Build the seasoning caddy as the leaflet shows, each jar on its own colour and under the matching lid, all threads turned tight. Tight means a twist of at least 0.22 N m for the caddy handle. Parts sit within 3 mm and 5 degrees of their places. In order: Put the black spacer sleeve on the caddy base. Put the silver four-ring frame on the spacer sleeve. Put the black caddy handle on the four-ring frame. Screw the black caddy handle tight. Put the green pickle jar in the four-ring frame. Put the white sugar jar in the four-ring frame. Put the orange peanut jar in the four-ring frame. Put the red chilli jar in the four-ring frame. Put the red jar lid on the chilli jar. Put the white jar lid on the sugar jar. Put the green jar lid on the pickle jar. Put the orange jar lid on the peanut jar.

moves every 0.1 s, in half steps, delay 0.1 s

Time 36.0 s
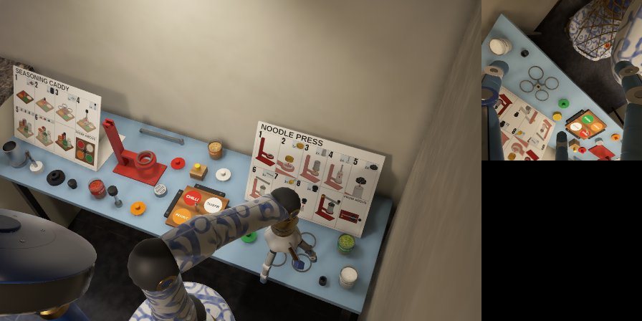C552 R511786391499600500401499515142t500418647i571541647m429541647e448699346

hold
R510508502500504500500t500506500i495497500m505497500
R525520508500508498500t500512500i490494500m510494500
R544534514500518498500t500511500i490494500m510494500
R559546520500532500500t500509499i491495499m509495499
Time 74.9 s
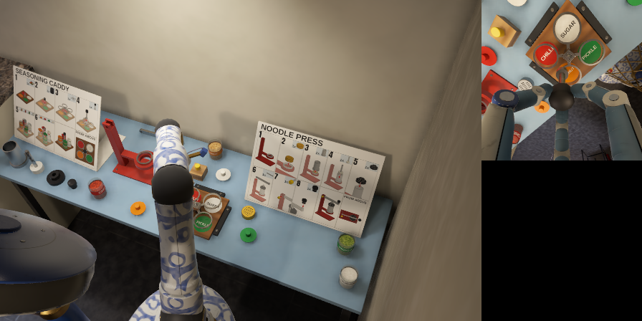C552 R439812471500600501490501401026t500478646i519511645m482511645e452713399

R524508495498492500500
R506502499
hold
hold
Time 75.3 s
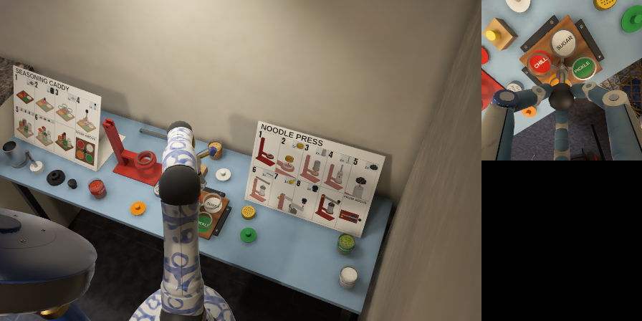C552 R444813470500600500496500400026t500478646i519511645m482511645e454713399

hold
R498504500e492500498
R496508499
R496508499
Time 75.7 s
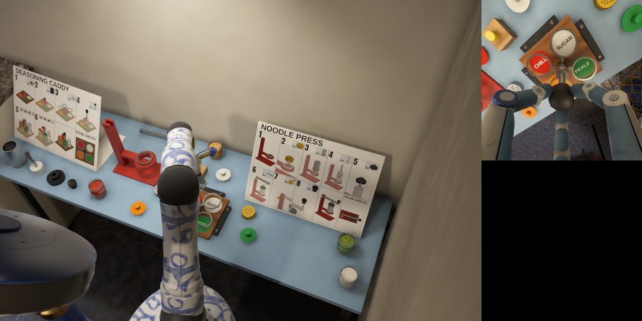C552 R443814470500600500496500400026t500478646i519511645m482511645e453714399

R500510498
R500510498
R500510500502498500500i477485486m523485486
R500510500
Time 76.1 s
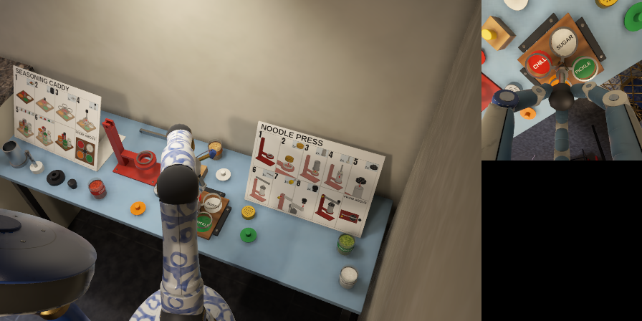C552 R443817470500600500497500400026t500478646i519511645m482510645e453714400

R500510500500500500500
R500510500
R500510500
R500508500
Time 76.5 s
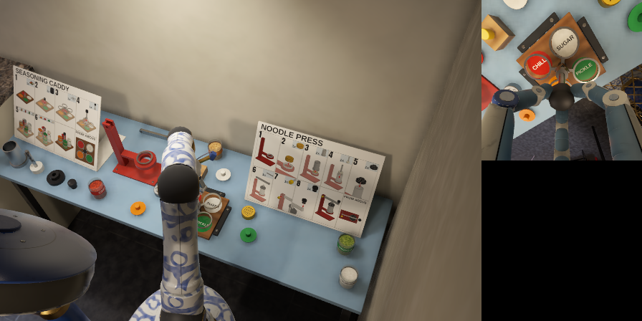C552 R443819470500600500497500400026t500478646i519511645m483510645e453715401

R500510500
R500500500
hold
hold
hold
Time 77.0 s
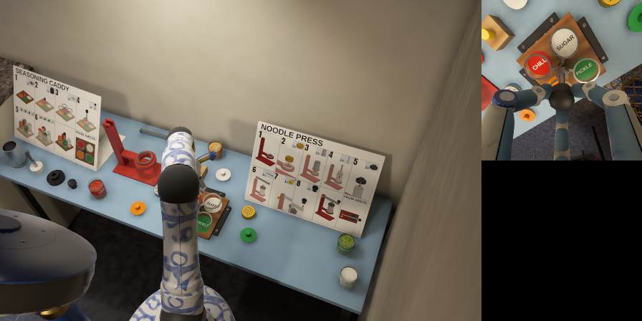C552 R443819470500600500497500400026t500478646i519511645m483510645e453715401

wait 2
R500500500500516500500
R500500500500556500500
R500500500500590500500
R500500500500602502500
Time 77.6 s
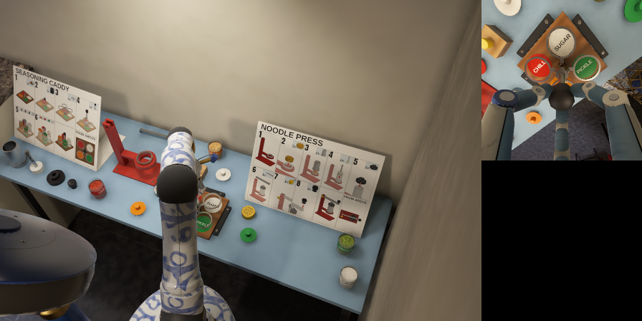C552 R443819470500600500468500405026t500478646i519511645m483511645e451714401

R500500500500602502500
R500500500500602500500
R500500498500602500500
R500500498500602500500
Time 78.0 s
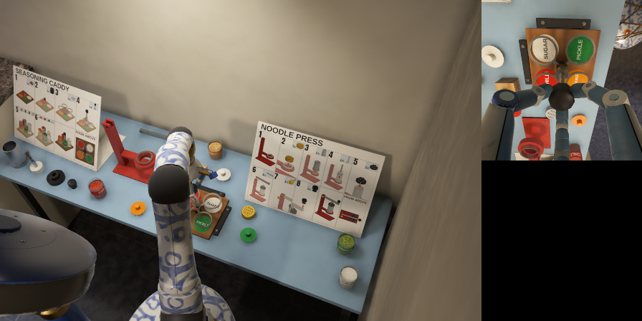C552 R443819470500600501410500456026t500478646i519511645m483511645e446714400

R500500500500602502500i476486486m522484486
R500500500500602502500
R500500500500602500500
R500500500500602500500
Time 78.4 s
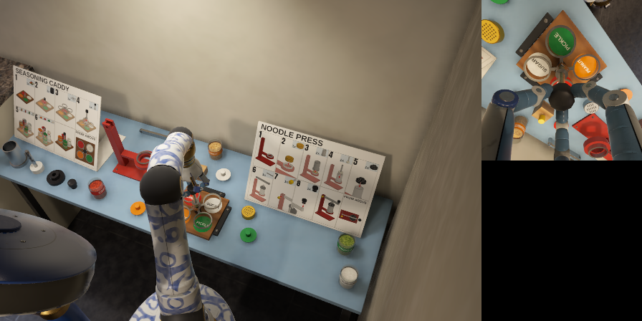C552 R443819470500600500406500533026t500478646i519511645m482510645e442714400

R500500500500602502500
R500500500500602502500
R500500500500600500500
R498500500500600500500
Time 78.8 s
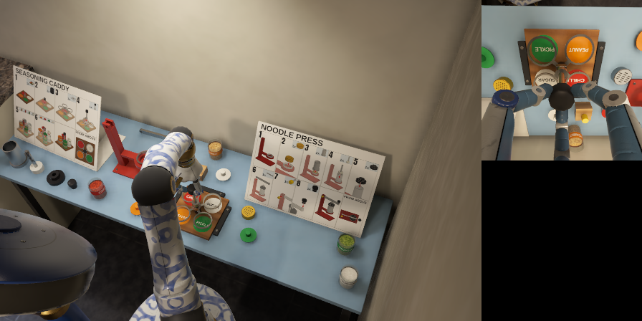C552 R443819470500600500457500590026t500478646i519511645m482510645e437715400

R498500500500602500500
R500500500502602500500
R500500500502602500500
R500500500500602502500
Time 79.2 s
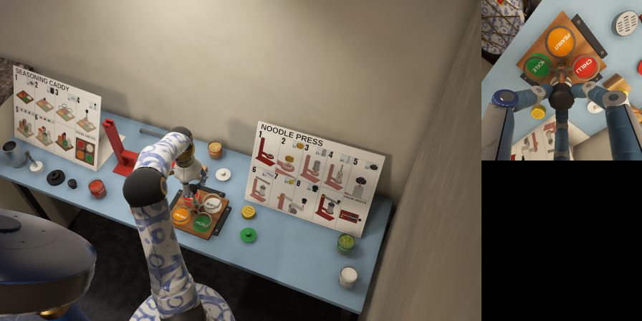C552 R443819470500600500534500594026t500478646i519511645m482510645e432716400

R500500500500602502500
R500500500502602500500
R500500500502602500500
R502500500500602500500
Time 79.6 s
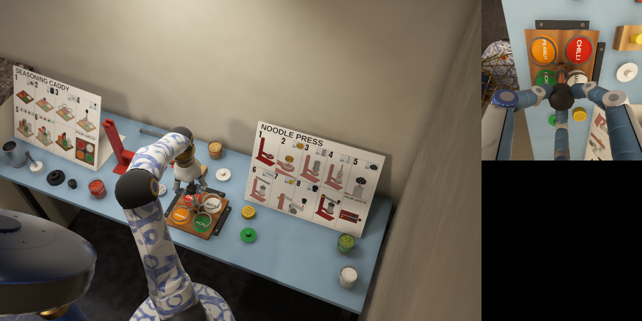C552 R443819470500600500591500542026t500478646i519511646m482510645e427718400

R501500502500602500500
R500500502500602500500
R500502500500602500500
R500500500500602500500
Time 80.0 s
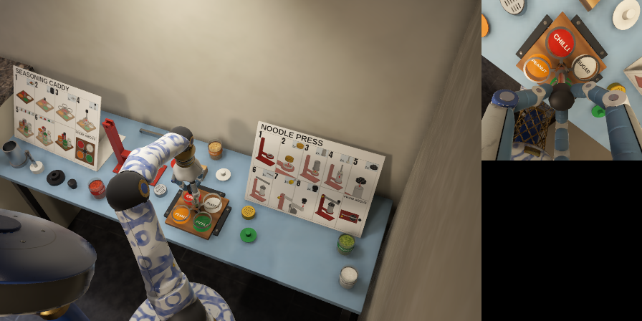C552 R443819470500600500594500465026t500478646i519511646m482510645e421720401

R500500500502602500500
R500500500502602500500
R500502498500602500500
R500502500500602500500
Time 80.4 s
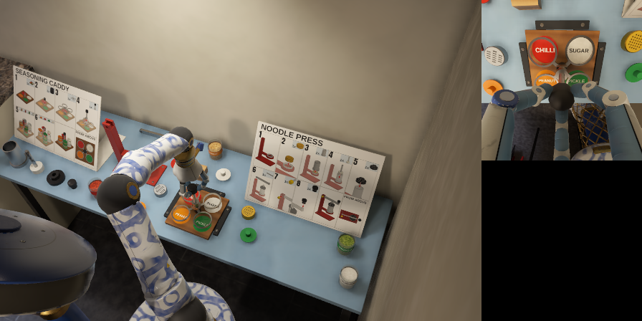C552 R443819470499600500541501409026t500478646i519511645m482510645e415724401

R502500500500602500500
R502500499500602500500
R500502498500586500500
R500500500500546500500
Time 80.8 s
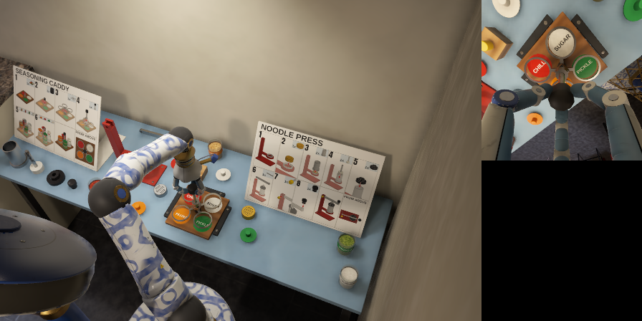C552 R443819470500600501466500406026t500478646i519511645m482510645e408728402

hold
hold
R502500500t500518491i480488488m519486488e488514506
R502502500t500508497i491495496m508494496e488514506
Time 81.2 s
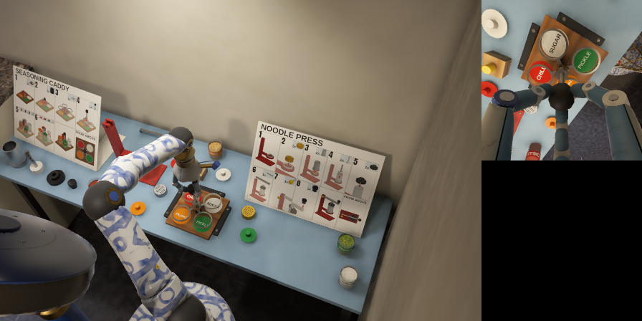C552 R443819470500600500455500411026t500478646i519511645m482510645e405731402

R502502500t500499500i501500500m500500501
Rt500499500i501500500m499500500
Rt500498500i501500500m499501500
R502502500498494500500t500498500i502501500m499501499
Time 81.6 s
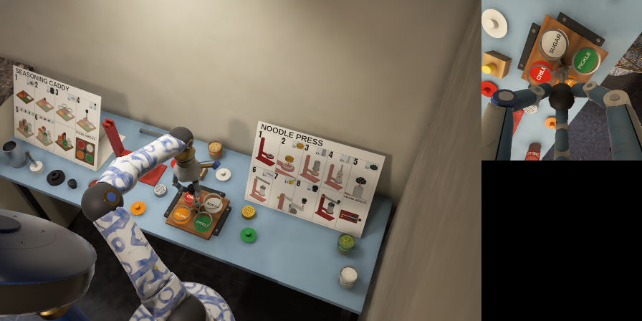C552 R443819470500600501455500411031t500476646i520512646m481511646e405732403

R502500500498458500500t500496500i503501500m497501500
R500500500500416500500t500498500i503501500
R500500500500400500500i502501500m498501500
R500498500500398500500m498501500
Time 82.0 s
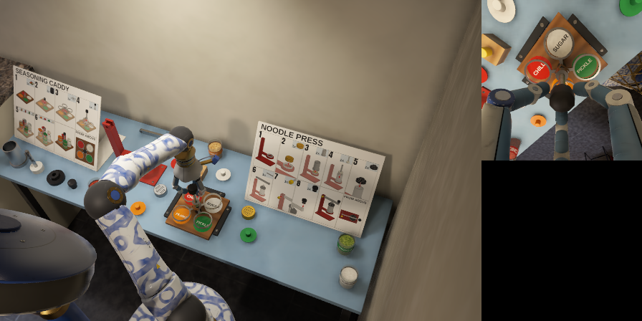C552 R444819470500600500496500400036t500473646i523513646m478512646e410728402

R500498500500396500500t500499500i501501500m498502500
R502498500500398500500t500498500e526480496
R500500500500398500500i501501501
R500500500500398500500m499500501
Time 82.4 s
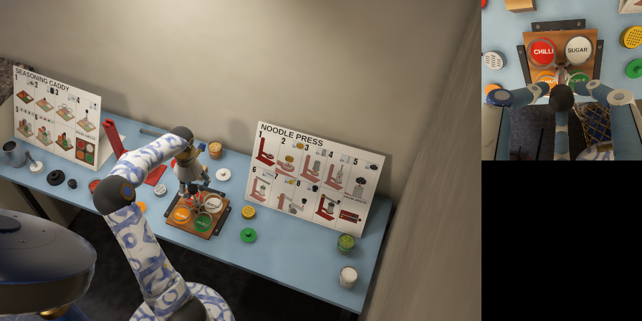C552 R444819471500600500569500427040t500472646i524514646m476514646e416723402

R500498500500398500500
R500498500500398500500
R500500500500398500500
R500500500500398500500
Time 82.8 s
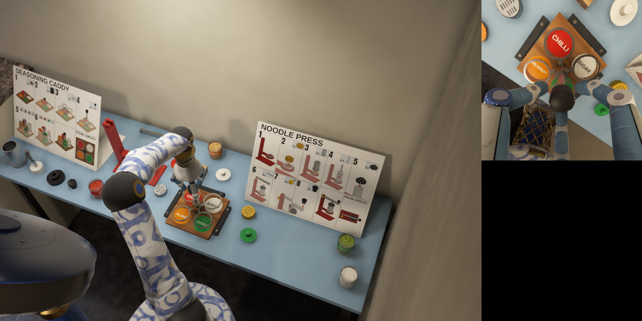C552 R444819471500600500600500498041t500471646i525515647m475514647e423719401

R500498500500398500500e523490497
R500498500500398500500
R500500500500398500500
R502500500500398500500
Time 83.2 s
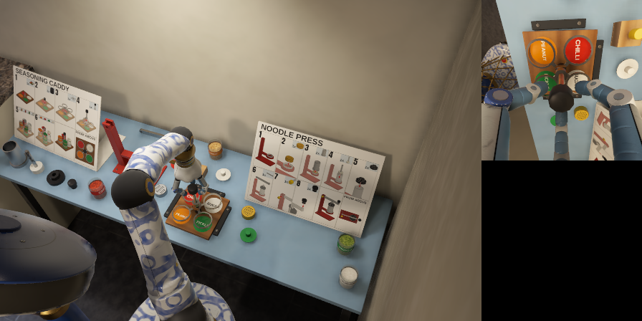C552 R443819471500600500571500570041t500471646i525515647m475514647e429717401

R500500500500398500500
R500498500500398500500
R500498500498398500500
R500500500499398498500
